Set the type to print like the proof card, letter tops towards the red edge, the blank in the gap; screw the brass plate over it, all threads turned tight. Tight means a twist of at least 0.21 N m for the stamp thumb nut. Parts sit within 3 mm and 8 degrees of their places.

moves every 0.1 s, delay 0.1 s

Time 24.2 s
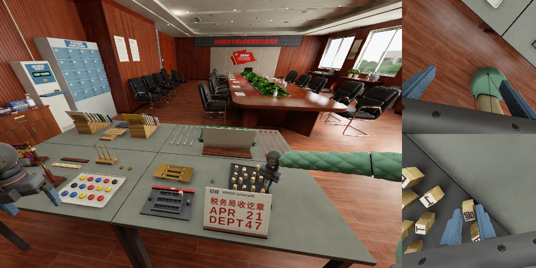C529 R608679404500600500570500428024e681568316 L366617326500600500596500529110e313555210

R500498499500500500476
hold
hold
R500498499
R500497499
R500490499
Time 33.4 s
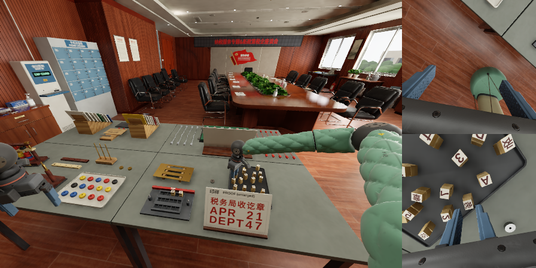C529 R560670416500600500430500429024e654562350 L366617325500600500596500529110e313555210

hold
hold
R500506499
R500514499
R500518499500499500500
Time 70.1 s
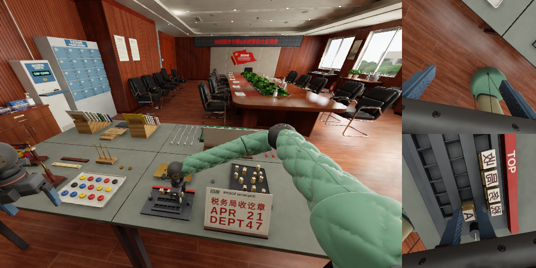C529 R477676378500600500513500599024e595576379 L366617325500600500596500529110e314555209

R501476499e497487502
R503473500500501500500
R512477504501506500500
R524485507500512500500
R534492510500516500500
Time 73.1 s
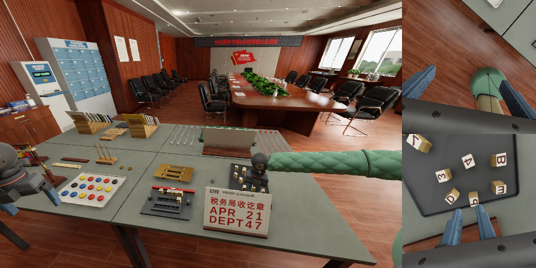C529 R580668383500600500596500471024e679567321 L365617326500600500596500529110e313555210

R503507499
hold
hold
hold
hold
hold
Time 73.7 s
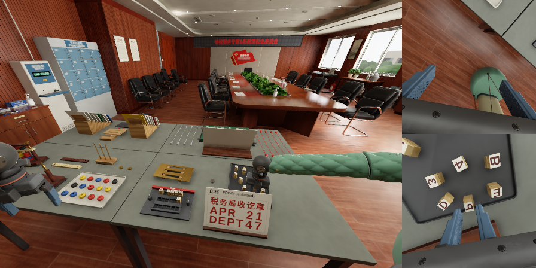C529 R581671383500600500595500469024e680568319 L366617325500600500596500529110e313555210

R499499499
hold
hold
hold
R501505499
R501512499
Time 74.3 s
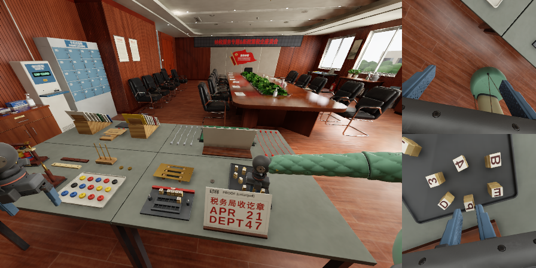C529 R581671383500600500595500469024e679568319 L366617326500600500596500529110e313555210

R500517499
R500516499
R500511499
R500505499
hold
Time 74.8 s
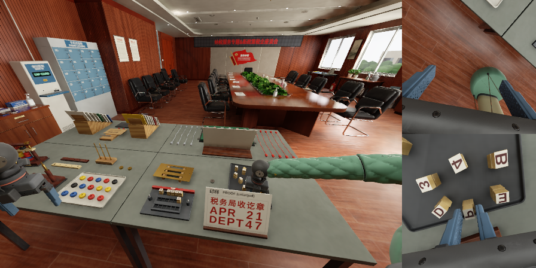C529 R581678383500600500595500469024e678570321 L366617326500600500596500529110e313555210

hold
R500499499500500500476
hold
hold
hold
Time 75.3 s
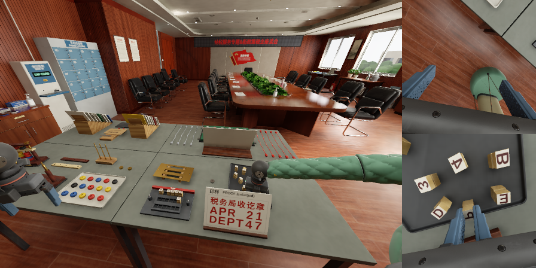C529 R581679383500600500595500469015e678570322 L366617326500600500596500529110e313555210

R501497499
R501491499
R500482499
R500471499e501491499
R498464500500499500500
R488464502500494500500
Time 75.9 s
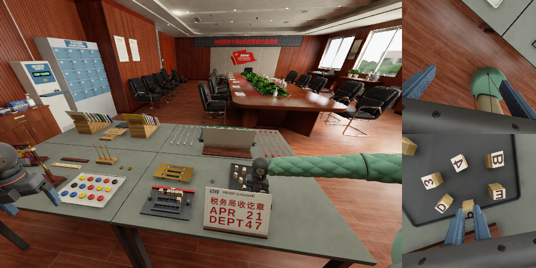C529 R581672383500600500595500469015e679568320 L366617325500600500596500529110e313555210

R476470505500489500500
R466480509500485500500
R461491510500482500500
R457496509500481500500e471500540
R458498507500481501500e470499538
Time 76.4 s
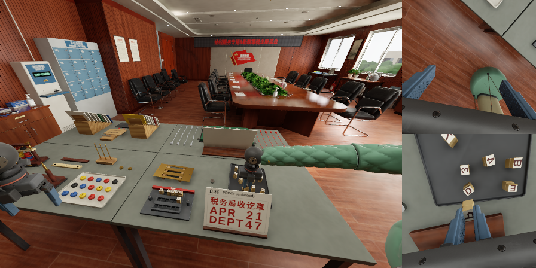C529 R568660386500600500599500490015e673566329 L365617326500600500596500529110e313555211

R460498505500481501500
R459498504500481500500
R458499502500481500500
R458499501500481500500
R458499501501481501500e463501532
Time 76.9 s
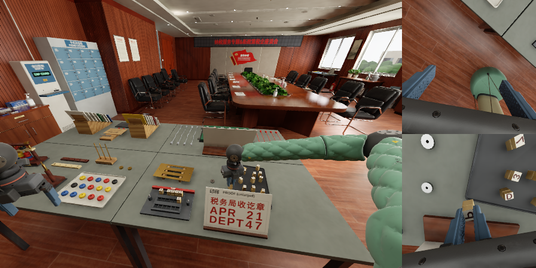C529 R546659389500600500597500524015e658566346 L366617325500600500596500529110e313555210

R457498500501481501500e463498531
R458498499500482500500
R459499497500482500500
R459499497500481501500
R459499497500481501500
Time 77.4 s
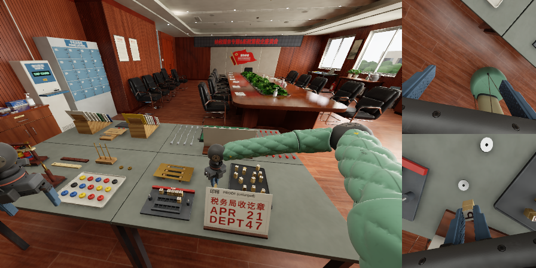C529 R526659389500600500585500552015e641566360 L366617325500600500596500529110e313555209

R459499496500481500500e459501524
R459498495501481500500e456500523
R459498494501481500500e457501521
R459499493500481501500e456504519
R460499491500481501500e458503517
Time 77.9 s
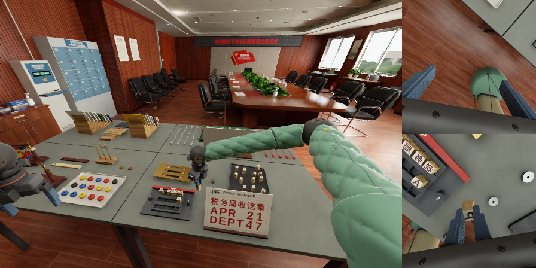C529 R502660387500600500559499580015e621566371 L366617325500600500596500529110e314555209

R460498489500482501500
R461499488500482500500
R462500487500482500500
R465504487500483500500
R469507489500485501500
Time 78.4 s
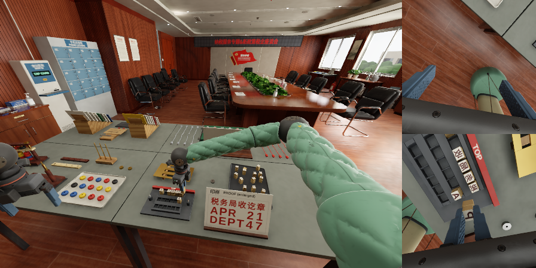C529 R480660382500600500529500596015e601567378 L366617325500600500596500529110e314555209

R480510493500490501500e471506506
R491509496500495500500e482505503 Le501499508
R498505498
hold
hold
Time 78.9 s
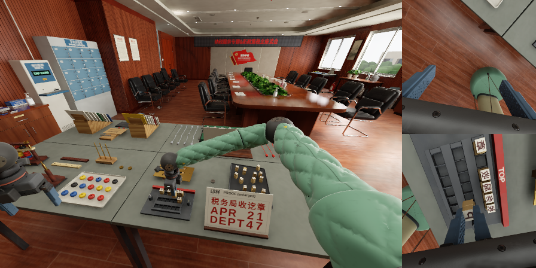C529 R471664378500600500514500599015e591569381 L367617325500600500596500529110e314555210

hold
hold
hold
hold
R502499500
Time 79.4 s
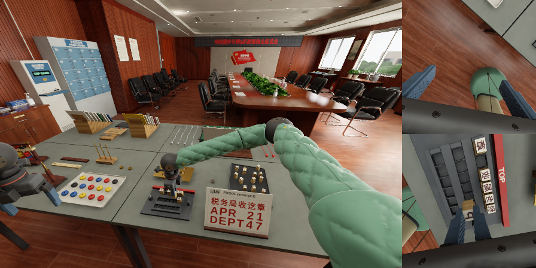C529 R471665378500600500514500599015e591570381 L367617325500600500596500529110e314555209

hold
R502498499
hold
hold
R501511499
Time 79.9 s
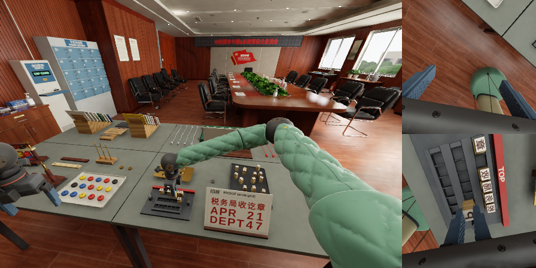C529 R471664378500600500514500599015e591570381 L367617325500600500596500529110e314555209

R501521499500499500500
R501524499
R501518500
R501513499
R501510499
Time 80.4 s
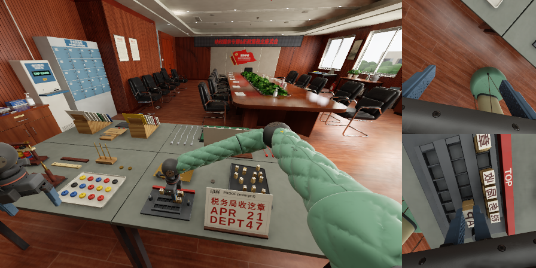C529 R471673378500600500513500599015e590575380 L367617325500600500596500529110e314555209

R501506499
R501503499501500501510
R501501499501500501509
R501499499500500500500
hold
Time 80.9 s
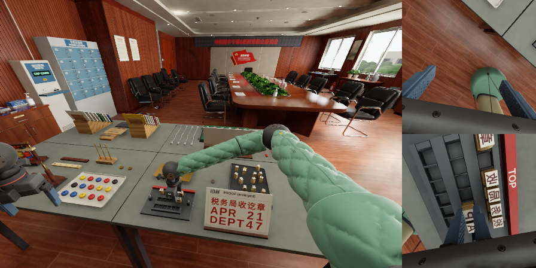C529 R471677378500600501513500599015e590577380 L367617325500600500596500529110e314555210

hold
hold
hold
hold
R501497500
R501491500
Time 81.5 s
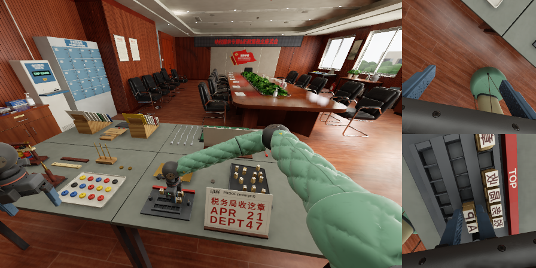C529 R471677378500600500513500599024e589577380 L367617325500600500596500529110e314555210

R501484500
R501477499
R504473500e503486501
R518478505500495500500e512485499
R533485512500489500500
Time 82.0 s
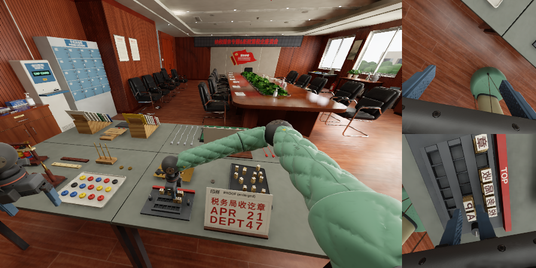C529 R472667379500600500512500599024e591572380 L367617325500600500596500529110e314555209

R546493516500486500500
R552495519500484500500
R554499520500483500500e542496486
R553499520500482500500e540495485
R553499520500482500500e539494484
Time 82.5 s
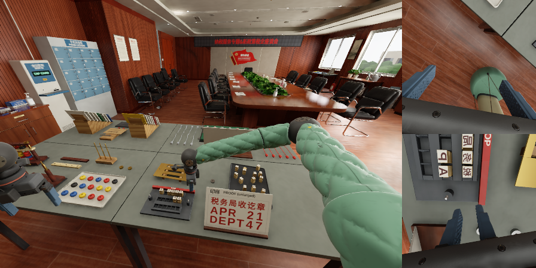C529 R493665387500600500488500599024e612567375 L367616325500600500596500529110e314555209

R553500519500483500500e537497483
R554498520500483500500e535497482
R553498520500483500500e532497482
R554499520500483500500e532496481
R554499520500482500500
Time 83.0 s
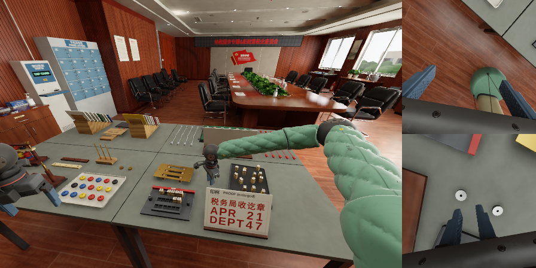C529 R523665399499600500454500589024e634564364 L366617325500600500596500529110e314555209

R553499520500482499500
R553499520500483499500
R554499520500483500500e524500481
R553499520500483500500e522498482
R553499519501483500500e518498484
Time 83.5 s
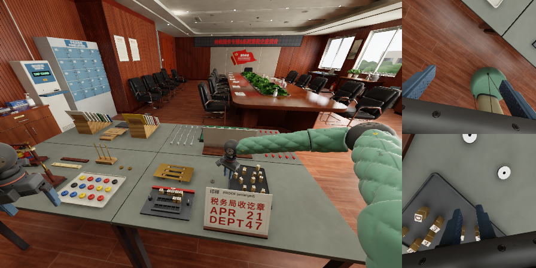C529 R551665410500600500429500570024e652563352 L366617325500600500596500529110e313555209

R554499519501482500500
R553498520500482500500
R554499520500482500500
R552501520500483499500
R551503519500483499500e508500492
